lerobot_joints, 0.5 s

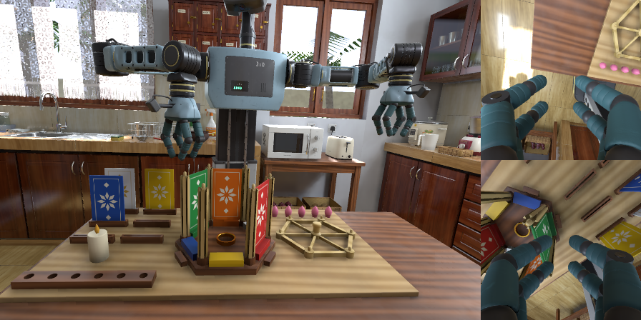R joints 80 61 -86 109 -96 87 8, 451 -256 240, -1 0 -100, -78 -63 0, 18, tips 19 -17 131, 19 17 131, -19 17 131, -19 -17 131. L joints 86 76 -82 105 -90 94 -61, 445 373 303, 0 0 -100, 0 -100 0, 32, tips 19 24 131, 19 -24 131, -19 -24 131, -19 24 131. Torso joints 818. Base. Camera 1060 -259 347, -95 24 -20, 23 97 4
{"right_j1.pos": 79.9, "right_j2.pos": 61.3, "right_j3.pos": -86.2, "right_j4.pos": 109.0, "right_j5.pos": -96.0, "right_j6.pos": 86.8, "right_j7.pos": 8.5, "right_grip.pos": 16, "right_thumb_x.pos": 18.7, "right_thumb_y.pos": -17.4, "right_thumb_z.pos": 131.3, "right_index_x.pos": 18.6, "right_index_y.pos": 17.1, "right_index_z.pos": 130.8, "right_middle_x.pos": -18.6, "right_middle_y.pos": 16.9, "right_middle_z.pos": 131.2, "right_ring_x.pos": -18.6, "right_ring_y.pos": -17.4, "right_ring_z.pos": 131.2, "left_j1.pos": 85.8, "left_j2.pos": 76.1, "left_j3.pos": -82.0, "left_j4.pos": 105.3, "left_j5.pos": -90.0, "left_j6.pos": 94.0, "left_j7.pos": -60.8, "left_grip.pos": 29, "left_thumb_x.pos": 18.6, "left_thumb_y.pos": 24.1, "left_thumb_z.pos": 131.1, "left_index_x.pos": 18.6, "left_index_y.pos": -24.0, "left_index_z.pos": 131.3, "left_middle_x.pos": -18.6, "left_middle_y.pos": -24.0, "left_middle_z.pos": 131.3, "left_ring_x.pos": -18.6, "left_ring_y.pos": 23.9, "left_ring_z.pos": 130.9, "t1.pos": 818.4, "forward.pos": 0.0, "left.pos": 0.0, "turn_left.pos": 0.0}

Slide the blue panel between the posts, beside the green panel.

{"right_j1.pos": 77.3, "right_j2.pos": 82.4, "right_j3.pos": -84.7, "right_j4.pos": 116.2, "right_j5.pos": -95.0, "right_j6.pos": 83.7, "right_j7.pos": 19.4, "right_grip.pos": 17, "right_thumb_x.pos": 18.7, "right_thumb_y.pos": -18.1, "right_thumb_z.pos": 130.9, "right_index_x.pos": 18.6, "right_index_y.pos": 18.0, "right_index_z.pos": 130.7, "right_middle_x.pos": -18.6, "right_middle_y.pos": 16.9, "right_middle_z.pos": 131.3, "right_ring_x.pos": -18.6, "right_ring_y.pos": -17.2, "right_ring_z.pos": 131.4, "left_j1.pos": 85.8, "left_j2.pos": 76.0, "left_j3.pos": -82.0, "left_j4.pos": 105.3, "left_j5.pos": -90.0, "left_j6.pos": 94.1, "left_j7.pos": -60.8, "left_grip.pos": 29, "left_thumb_x.pos": 18.6, "left_thumb_y.pos": 24.4, "left_thumb_z.pos": 131.1, "left_index_x.pos": 18.6, "left_index_y.pos": -24.6, "left_index_z.pos": 131.3, "left_middle_x.pos": -18.6, "left_middle_y.pos": -24.6, "left_middle_z.pos": 131.3, "left_ring_x.pos": -18.6, "left_ring_y.pos": 23.6, "left_ring_z.pos": 131.3, "t1.pos": 818.4, "forward.pos": 0.0, "left.pos": -0.1, "turn_left.pos": 0.0}
